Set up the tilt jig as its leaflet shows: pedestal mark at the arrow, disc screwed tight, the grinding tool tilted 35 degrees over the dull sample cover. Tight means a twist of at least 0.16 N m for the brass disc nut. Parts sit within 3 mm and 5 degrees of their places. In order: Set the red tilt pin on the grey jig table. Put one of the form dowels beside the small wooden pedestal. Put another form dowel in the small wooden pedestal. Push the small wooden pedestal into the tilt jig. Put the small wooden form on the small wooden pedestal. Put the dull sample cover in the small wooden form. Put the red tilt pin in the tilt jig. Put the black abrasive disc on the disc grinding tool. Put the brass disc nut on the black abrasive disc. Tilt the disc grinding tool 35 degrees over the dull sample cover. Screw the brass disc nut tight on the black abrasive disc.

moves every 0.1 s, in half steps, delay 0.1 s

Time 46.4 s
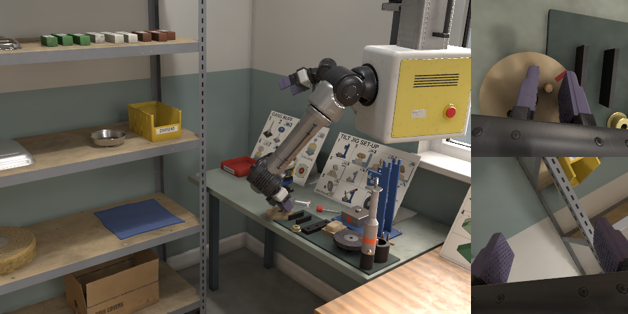C519 R552597744420549535445465424094e652626721 L557714710555580524552489416026e523643626

Le469474517
hold
hold
hold
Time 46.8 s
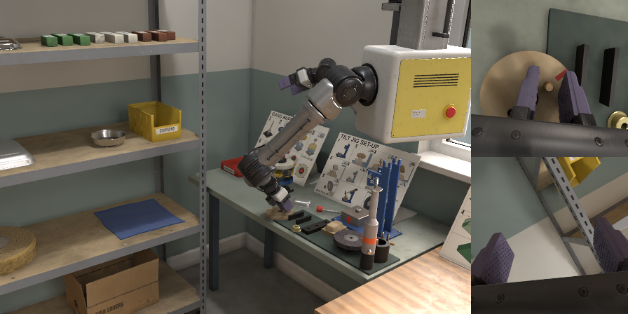C519 R552597744420549535445465424094e652626721 L557714710555580524552489416026e519639628

L492478497
L486454495500502500500
L490448487502510504500
L503456480502518507500
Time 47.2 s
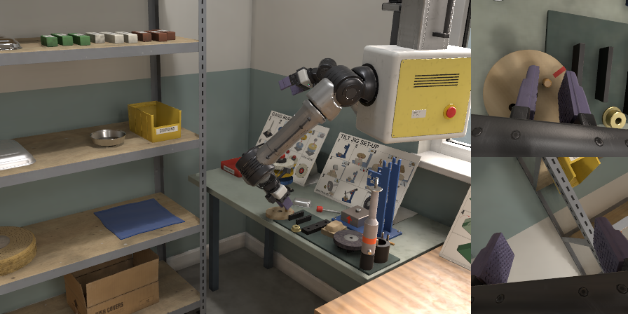C519 R552597744420549535445465424094e652626721 L555708709555580523551489415026e516636625

L519470475504526511500
L526480472505530514500
L529486469506534515500
L529486469506534515500
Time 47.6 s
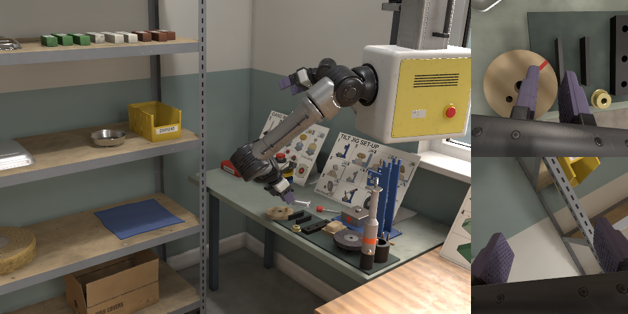C519 R552597744420549535445465424094e652626721 L559702704551584515535496406026e513632624

L530488467506534515500
L533486467505532514500
L537488465505532514500
L538488464506534515500
